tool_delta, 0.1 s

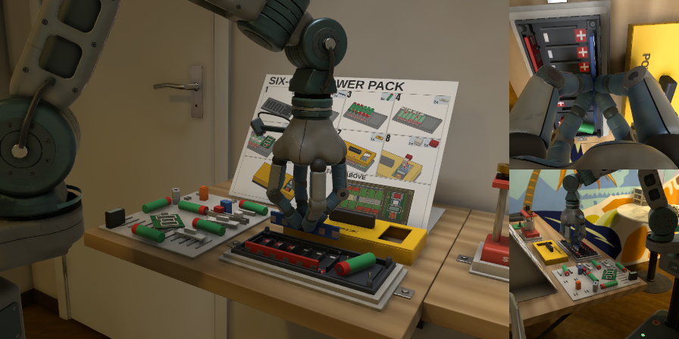R 86 237 648, 0 100 1, 99 -1 15, 8, tips 0 -14 155, 13 0 155, 0 14 155, -12 0 155. Base. Camera 1095, 0 24 97, 100 -2 0

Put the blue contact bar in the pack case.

R498499510501500497492t500506497i488500494m500487493r513500492 B500500500
